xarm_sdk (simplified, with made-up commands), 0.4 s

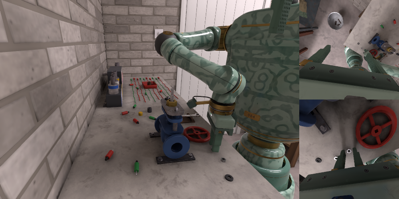R 384 20 20, 0 -1 -100, -60 -80 1, 23. L 513 231 356, 0 0 -100, 0 -100 0, 110. Base. Camera 771 288 334, -45 -82 -35, -88 48 0
right.set_servo_cartesian([384.5, 20.2, 20.0, 179.7, -0.6, -37.1])
right.set_gripper_position(179)
left.set_servo_cartesian([513.1, 231.3, 355.7, 180.0, 0.1, 0.0])
left.set_gripper_position(850)
base.move(0.0, 0.0, 0.0)

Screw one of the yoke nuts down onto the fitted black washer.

right.set_servo_cartesian([385.0, 20.3, 14.5, 179.7, -0.6, -37.1])
left.set_servo_cartesian([513.0, 231.1, 355.9, 180.0, 0.0, 0.0])
